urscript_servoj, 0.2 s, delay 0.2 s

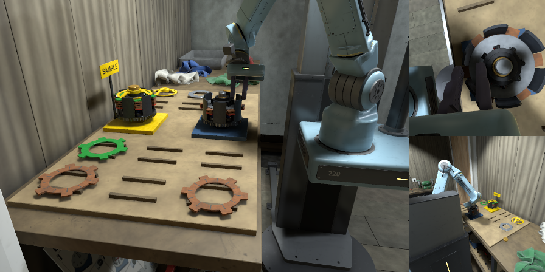R joints 47 27 -66 135 38 92 -4, 130 -333 121, 67 -1 -74, -1 -100 0, 20. Torso joints 426. Base. Camera 919 -283 343, -90 -15 -41, -17 99 0
servoj([0.8215, 0.4774, -1.1444, 2.3530, 0.6569, 1.6104, -0.0615])
rq_move(183)
set_torso([0.426])
set_base([0.000, 0.000, 0.0000])

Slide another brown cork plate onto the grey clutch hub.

servoj([0.8007, 0.4549, -1.1622, 2.3407, 0.6378, 1.6127, -0.0298])
